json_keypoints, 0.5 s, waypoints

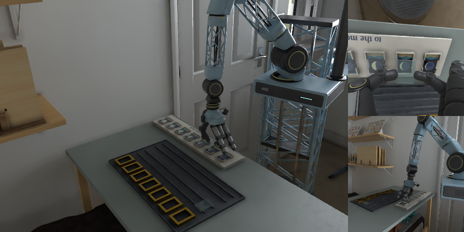R 469 -169 64, 9 7 -99, 25 96 9, 36, tips 0 -31 158, 30 116 164, 0 28 160, -30 116 164. Base. Camera 1634 593 882, -68 -59 -43, -64 77 -3
{"arm": {"points": [457.6, -177.8, 183.5, 461.6, -196.1, 61.7, 475.5, -142.3, 66.9], "thumb": [0.0, -31.0, 157.8], "index": [30.3, 116.2, 164.3], "middle": [0.0, 28.1, 159.9], "ring": [-30.3, 116.1, 163.7]}, "base": [0.0, 0.0, 0.000]}

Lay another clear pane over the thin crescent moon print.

{"arm": {"points": [455.0, -178.5, 173.2, 458.9, -194.9, 51.6, 471.9, -144.8, 56.3], "thumb": [0.0, -29.1, 157.0], "index": [30.3, 119.5, 161.4], "middle": [0.0, 26.9, 159.6], "ring": [-30.3, 115.8, 164.0]}, "base": [-0.1, 0.0, -0.001]}
